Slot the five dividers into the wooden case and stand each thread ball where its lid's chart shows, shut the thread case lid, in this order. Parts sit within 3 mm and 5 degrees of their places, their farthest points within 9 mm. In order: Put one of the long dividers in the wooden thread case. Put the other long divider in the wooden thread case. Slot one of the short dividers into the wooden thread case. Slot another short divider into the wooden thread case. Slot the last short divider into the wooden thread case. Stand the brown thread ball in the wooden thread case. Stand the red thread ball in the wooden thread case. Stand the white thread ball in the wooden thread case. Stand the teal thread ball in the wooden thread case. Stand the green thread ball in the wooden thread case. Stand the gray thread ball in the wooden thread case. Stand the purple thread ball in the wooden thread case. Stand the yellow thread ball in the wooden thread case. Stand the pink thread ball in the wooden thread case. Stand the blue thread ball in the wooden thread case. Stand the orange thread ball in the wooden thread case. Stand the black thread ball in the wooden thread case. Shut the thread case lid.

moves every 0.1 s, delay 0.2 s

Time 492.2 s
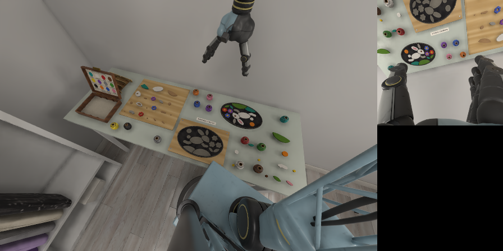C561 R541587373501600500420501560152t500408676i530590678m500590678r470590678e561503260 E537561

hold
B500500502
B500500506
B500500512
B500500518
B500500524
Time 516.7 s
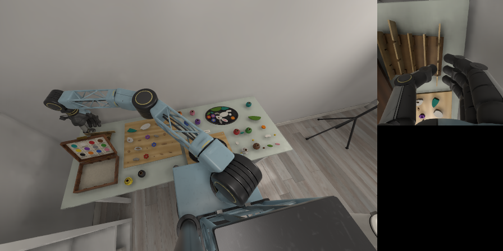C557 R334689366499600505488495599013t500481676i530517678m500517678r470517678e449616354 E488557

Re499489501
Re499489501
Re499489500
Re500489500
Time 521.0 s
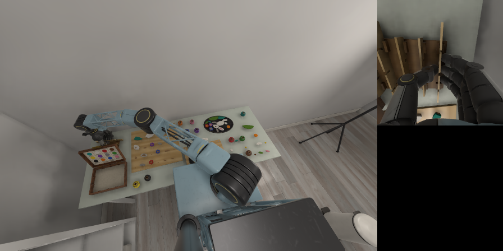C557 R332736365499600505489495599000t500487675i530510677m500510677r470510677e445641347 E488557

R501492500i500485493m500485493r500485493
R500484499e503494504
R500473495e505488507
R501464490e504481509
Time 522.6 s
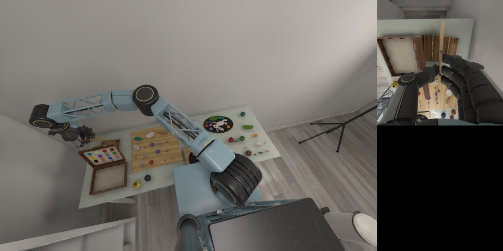C557 R337682338498600508484492598000t500489674i530509677m500510677r470510677e452610355 E488557

R521520454500498499500e501505502
R520530456500498499500e498510500
R519536459500498499500e497513499
R517540461e496518498
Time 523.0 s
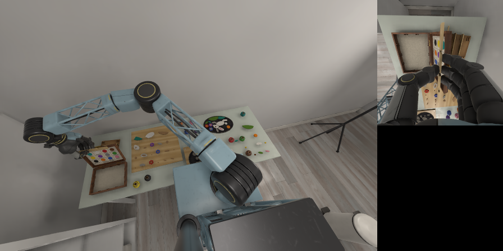C557 R346684317498599510481490598000t500489674i530509677m500510677r470510677e453608357 E488557

R515542464500499500500e494520496
R513544465500498500500e491521493
R512545466e492523493
R512545469
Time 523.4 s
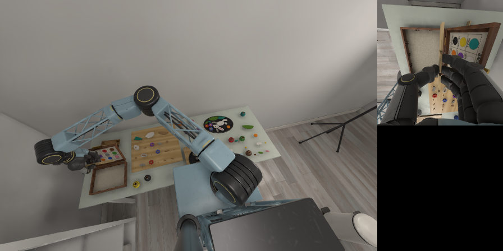C557 R353700301498599510479489597000t500489674i530509677m500510677r470510677e450616355 E488557

R510542474500500500500e491523491
R508534479e494520493
R505526487e495516496
R503518494e499511498
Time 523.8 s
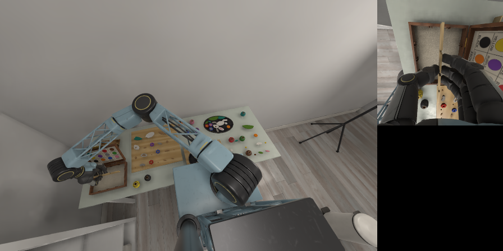C557 R357719289498599511478489597000t500489674i530509677m500510677r470510677e447625351 E488557

R500508499
R500502500
hold
hold
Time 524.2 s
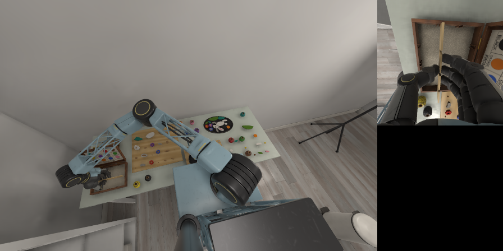C557 R358727287498599511478489597000t500489674i530509677m500510677r470510677e446629350 E488557

hold
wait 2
R501499500
hold
hold
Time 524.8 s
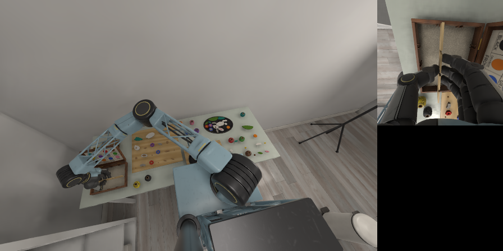C557 R358727287498599510478489597000t500489674i530509677m500510677r470510677e446630350 E488557

hold
R499502498
R499505497501499500500
R499507497
R499507498
